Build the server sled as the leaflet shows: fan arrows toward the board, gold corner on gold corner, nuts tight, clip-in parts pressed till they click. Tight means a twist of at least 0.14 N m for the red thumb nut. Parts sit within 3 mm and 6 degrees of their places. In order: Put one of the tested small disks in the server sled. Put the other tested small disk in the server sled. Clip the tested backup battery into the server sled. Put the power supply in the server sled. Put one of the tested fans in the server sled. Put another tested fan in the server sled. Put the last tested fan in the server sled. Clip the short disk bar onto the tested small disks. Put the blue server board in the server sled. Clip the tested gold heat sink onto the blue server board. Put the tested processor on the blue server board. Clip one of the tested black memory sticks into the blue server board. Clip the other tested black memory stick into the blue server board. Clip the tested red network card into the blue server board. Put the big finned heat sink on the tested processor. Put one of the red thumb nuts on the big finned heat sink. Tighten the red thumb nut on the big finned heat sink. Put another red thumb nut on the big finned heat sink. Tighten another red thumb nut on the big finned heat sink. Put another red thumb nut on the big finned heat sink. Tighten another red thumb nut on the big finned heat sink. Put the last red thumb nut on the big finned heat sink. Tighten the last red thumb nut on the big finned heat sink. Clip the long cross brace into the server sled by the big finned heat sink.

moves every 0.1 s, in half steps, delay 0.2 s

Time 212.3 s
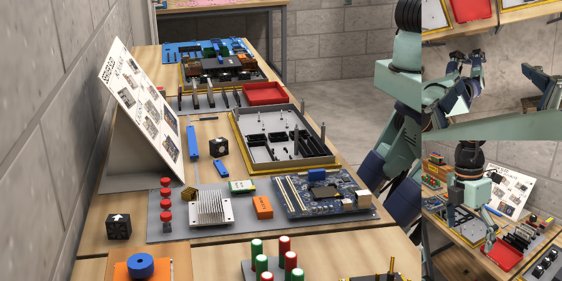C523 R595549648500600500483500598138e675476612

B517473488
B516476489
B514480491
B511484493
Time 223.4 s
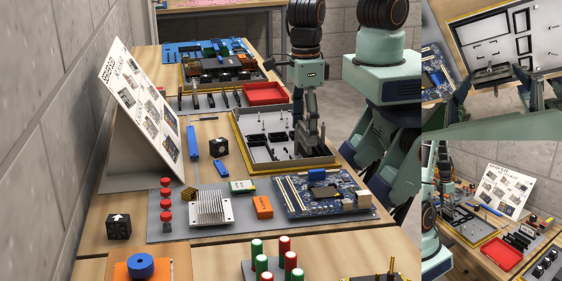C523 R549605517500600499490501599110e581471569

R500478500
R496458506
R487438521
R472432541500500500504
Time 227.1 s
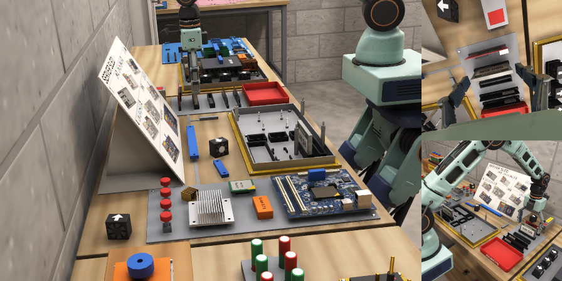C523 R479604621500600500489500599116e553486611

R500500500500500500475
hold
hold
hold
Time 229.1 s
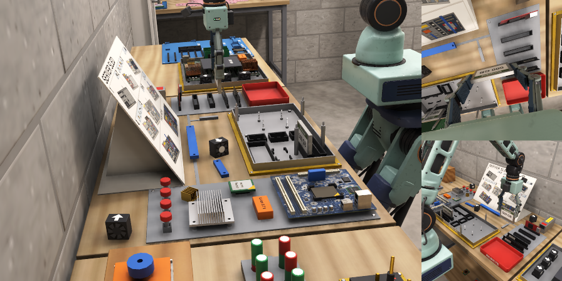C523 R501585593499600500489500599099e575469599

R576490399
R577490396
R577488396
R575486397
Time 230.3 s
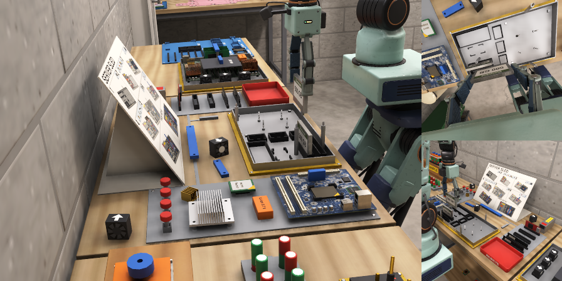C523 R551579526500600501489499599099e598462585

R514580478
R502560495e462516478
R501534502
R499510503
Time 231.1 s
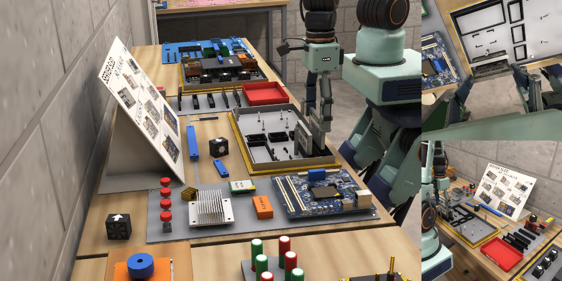C523 R557597518500600499490500599099e588467575

R500508500
R501512502
R500512500
R500510500
R500510500
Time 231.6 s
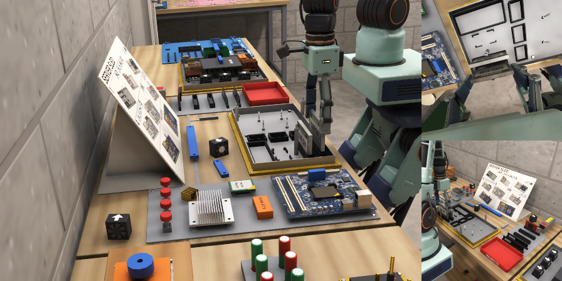C523 R557599518500600500490500599099e587467574

R500510500
R500510500
R500512500
R501512502
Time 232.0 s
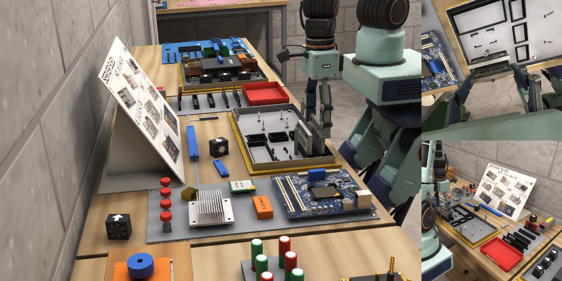C523 R557601518500600500490500599099e586468573

R501510502
R500510500
R500510500
hold
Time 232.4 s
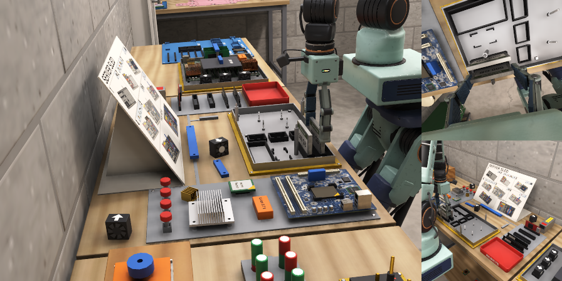C523 R557604518500600499490501599099e584469572

hold
R500502500500500500513
hold
hold
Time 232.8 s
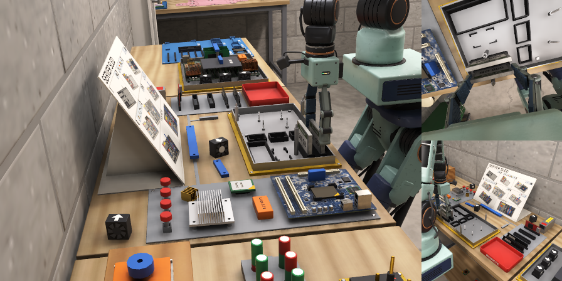C523 R557605518500600500490500599099e584469571

hold
R500498500
R500484500
R499464498
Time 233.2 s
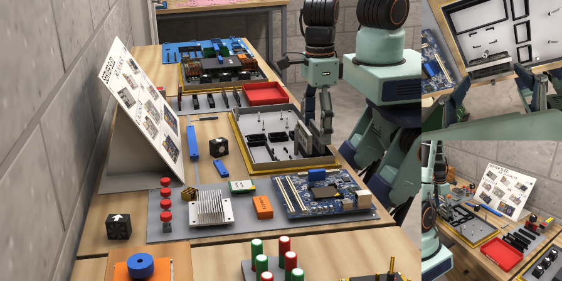C523 R557605518500600500490500599112e584469571

R491444484
R478432464501500502466
R460448434499500503500
R446476408499500503500
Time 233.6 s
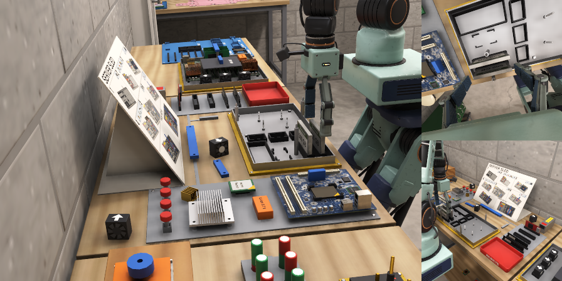C523 R557600517500600500490500599112e587467574

R436498395500500504500
R435508391500500504500
R435512391498500505500
R434516389498500505500
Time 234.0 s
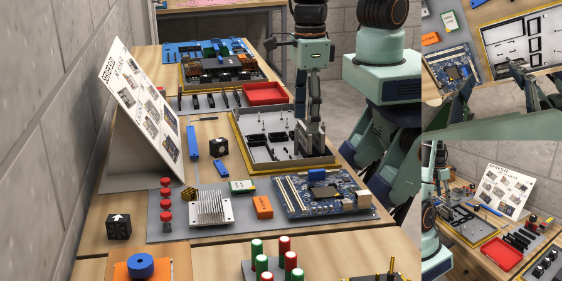C523 R546591499498600500490500599082e581473565

R435520391498500505500
R435526391498500505500
R438536398499500507500
R444544407
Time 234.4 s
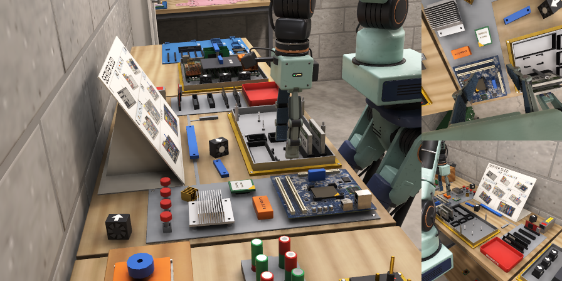C523 R532594475495600500490500599078e571489548

R459550433495500504500
R478552464
R490534487497500503500
hold
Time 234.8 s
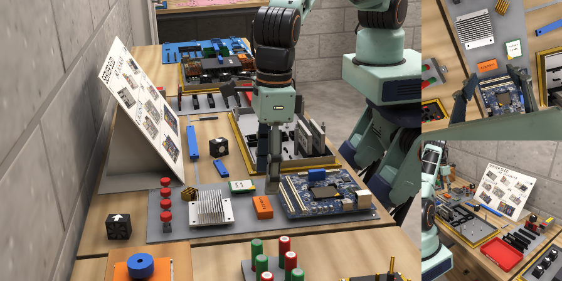C523 R521603456493600500490499599078e566513532

hold
hold
R499508498500498500500
R497516499
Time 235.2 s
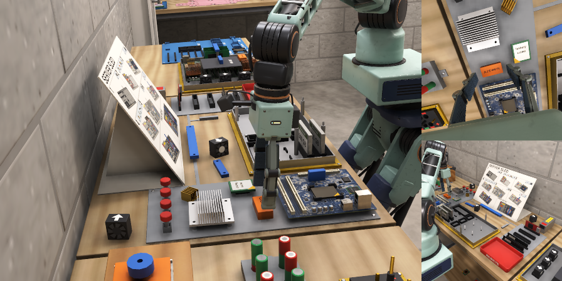C523 R519607454492600499490500599078e565516531

R498520501
R498518501
R500514500
R499510498
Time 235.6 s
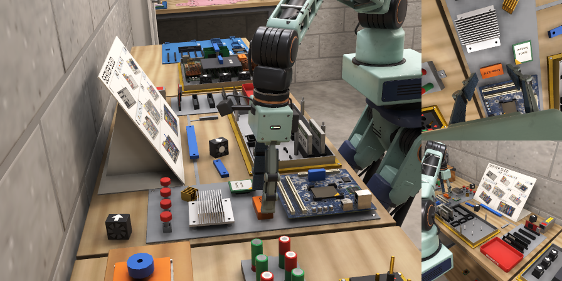C523 R519609454492600499489500599078e565517530

hold
R500502500
R500500500500500500473
hold
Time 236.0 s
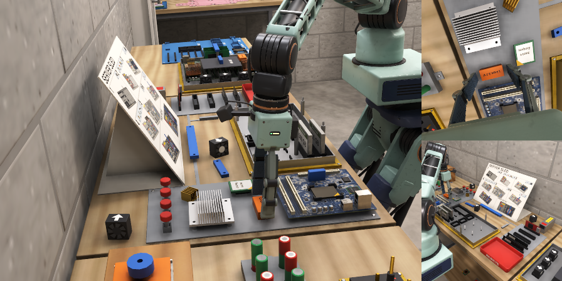C523 R519612454492600499489500599078e565519530

hold
hold
hold
hold
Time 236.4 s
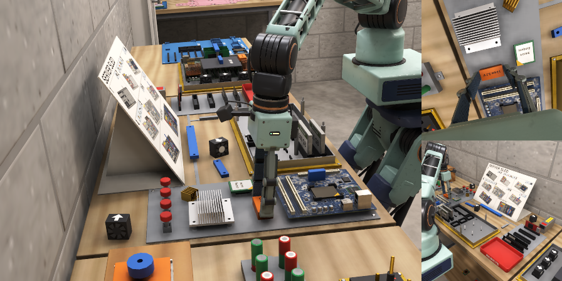C523 R519612454492600499489500599060e565519530

hold
R500500500500500500490
hold
hold
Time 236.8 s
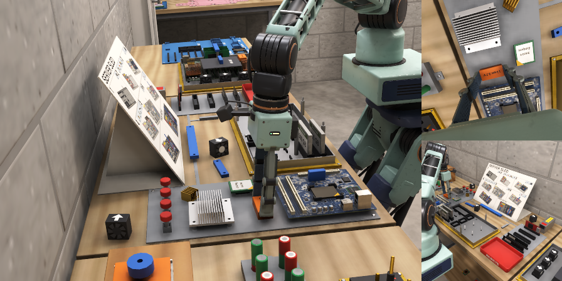C523 R519612454492600499489500599059e565519530

hold
hold
R502482504
R503464512
R511450541
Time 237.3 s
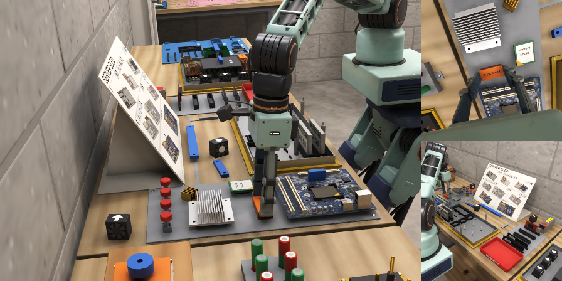C523 R519612454492600499489500599059e565519530

R521452572e503402562
R527458597e508392577
R531470611e517398582
R535482618
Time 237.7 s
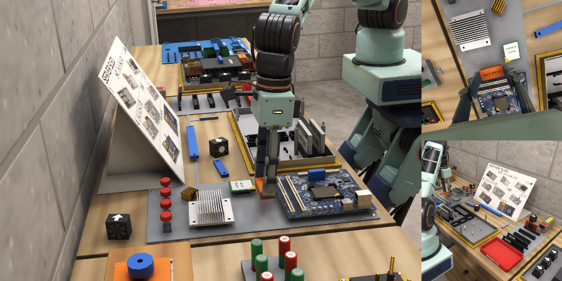C523 R521603463491600498489501599059e566504538

R535492620
R535498620
R533504619
R531518611
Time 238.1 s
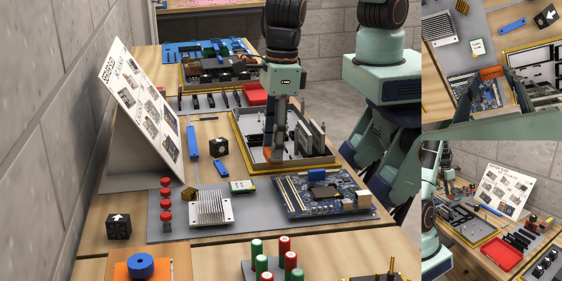C523 R528598487491600498489501599059e571484556

R528532599502502499500
R519542568
R509544535
R503530512
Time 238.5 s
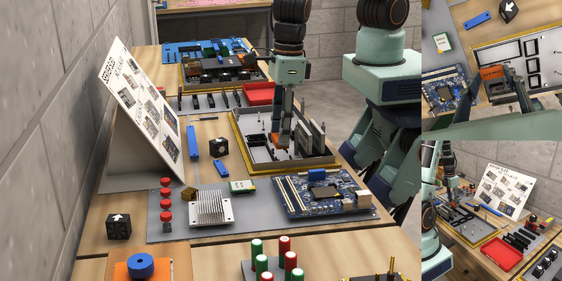C523 R535602511491600498489501599059e577474568

hold
hold
hold
hold
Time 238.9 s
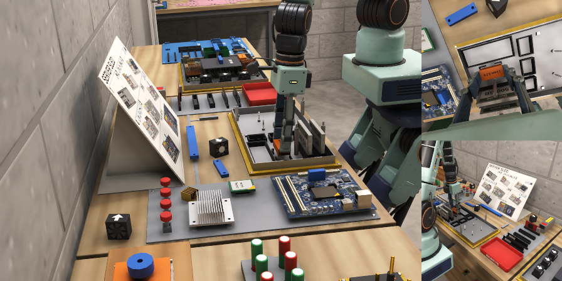C523 R536608516491600499490500599059e576474568

hold
R500502500
R499506498
R499510498
R500512500
R500512500
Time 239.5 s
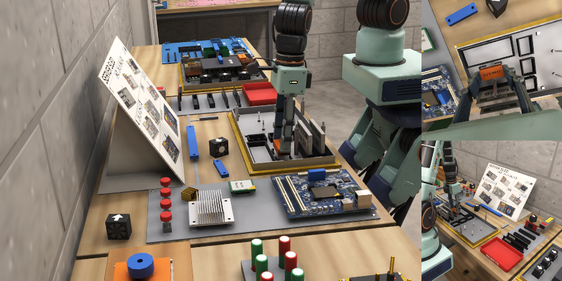C523 R536608516491600499490500599059e575475567

R500512500
R500510500
hold
hold
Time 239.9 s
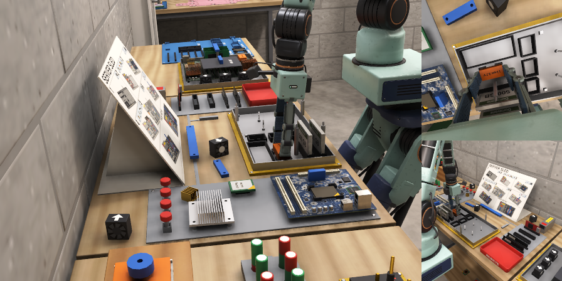C523 R536611516491600499490500599059e574476566

R500508500
R500512500
R498518501
R498522501500500500500
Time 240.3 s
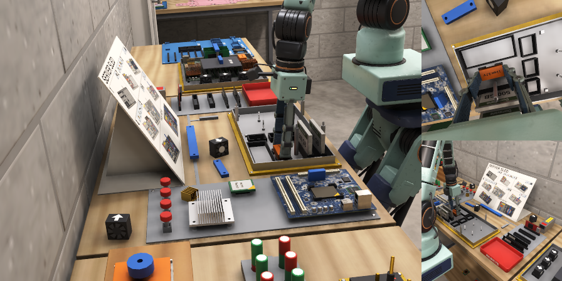C523 R536612516491600499490500599059e574476566

hold
R498524501
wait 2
R498512501
R498504501500500500511
R498502501
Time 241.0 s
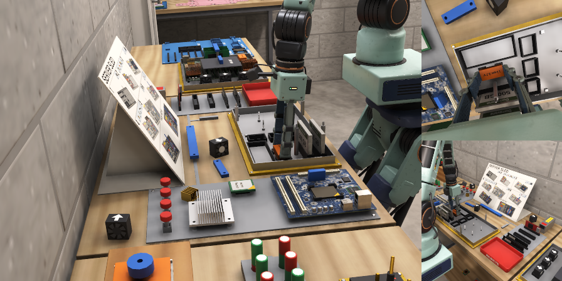C523 R536612516491600499490500599059e574477565

R500500500
hold
R500494500
R496476502
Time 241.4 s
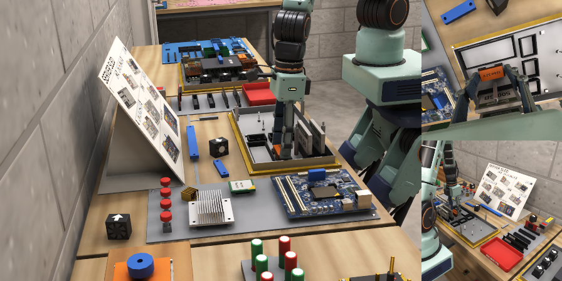C523 R536612516492600499490500599070e574476566

R492456508
R472444532
R450446559500500500494
R430458579501500502500
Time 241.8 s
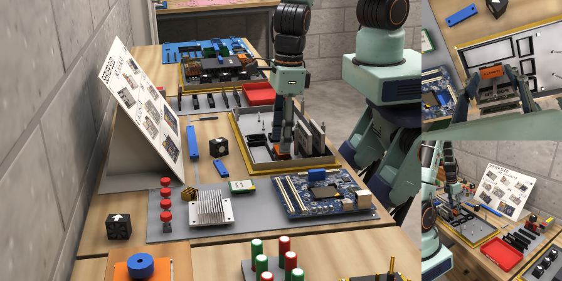C523 R535607516491600499490501599070e576474568

R423472588
R420484592501500502500
R417492595
R418496593501500502500e472508545
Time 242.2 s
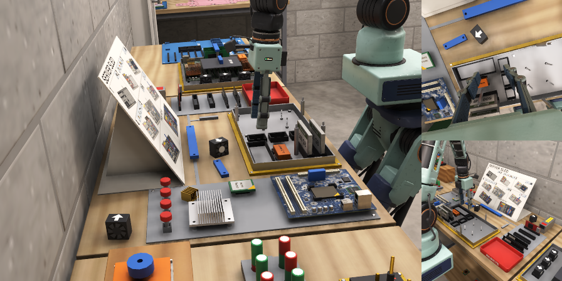C523 R523598529490599499490500599064e577470579

R418496593
R421492594500500504500
R424490595
R424488595
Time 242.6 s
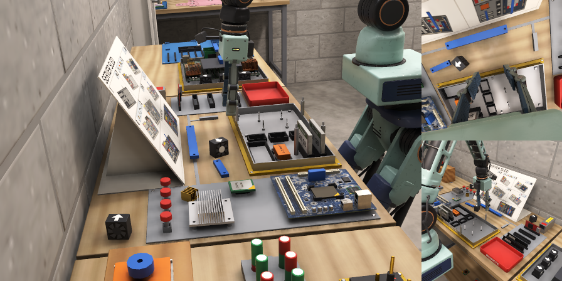C523 R503596552489599498489500599064e571472589

R421488594502500504500
R420488596
R422486596500500504500
R421488594
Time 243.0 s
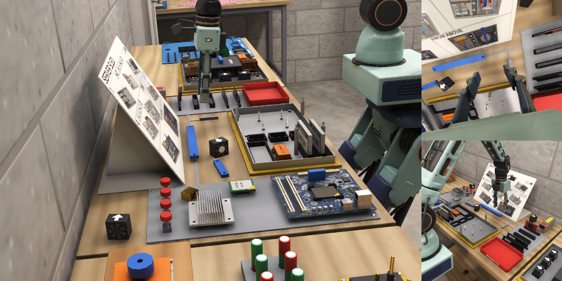C523 R486593573487599498489500599064e565475597

R423490593
R421492594502500504500
R422494596
R420498596500502504500
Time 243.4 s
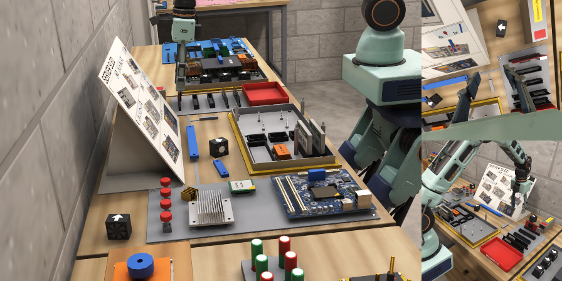C523 R471591591486599498489501599064e557482606

R421506594500502504500
R426518590
R433528580502500504500
R454538553
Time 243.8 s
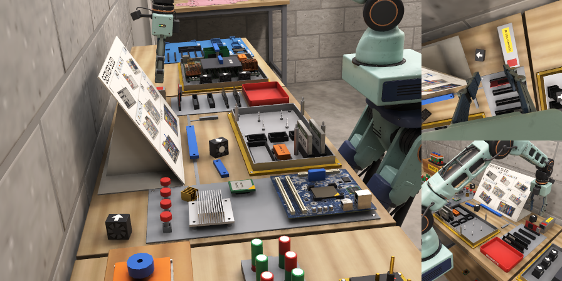C523 R451590614484599497490501599064e547495615

R474540529
R489526509
hold
hold
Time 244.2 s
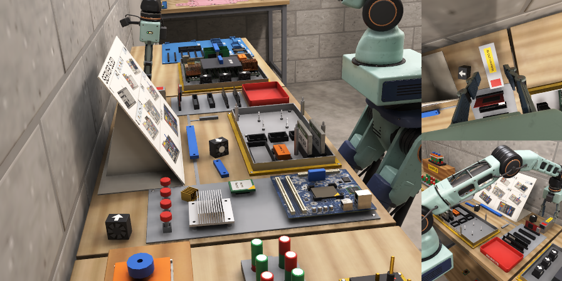C523 R441598627483599498489501599064e538510619

hold
hold
hold
R498508501
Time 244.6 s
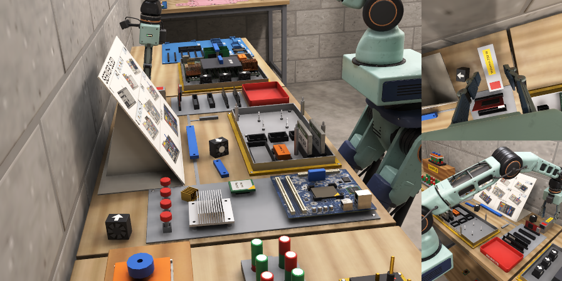C523 R441599627483598498490500599064e538510619

R497518499
R497526499
R496528500
R496526500
R496522500
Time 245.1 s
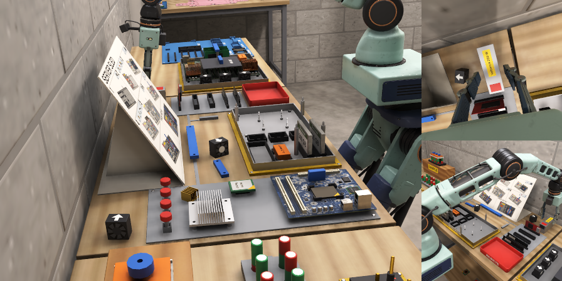C523 R440602627483598498490500599064e537512619

R497512499
R498508501
hold
hold
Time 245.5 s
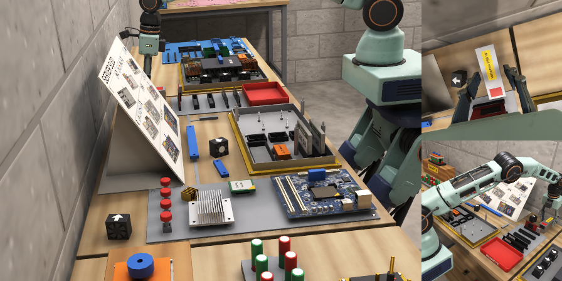C523 R439607627483598498490500599064e536514619

R500500500498500501472
hold
R500500500500500500500
hold
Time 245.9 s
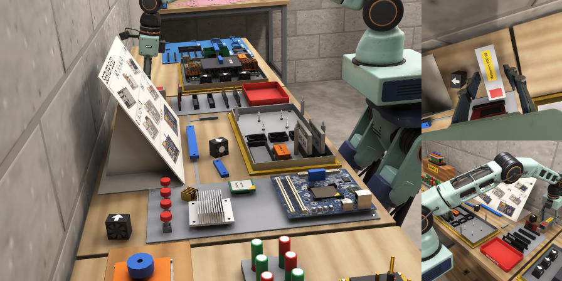C523 R439607627482598498490500599064e536515620

hold
hold
hold
R500500500500500500490
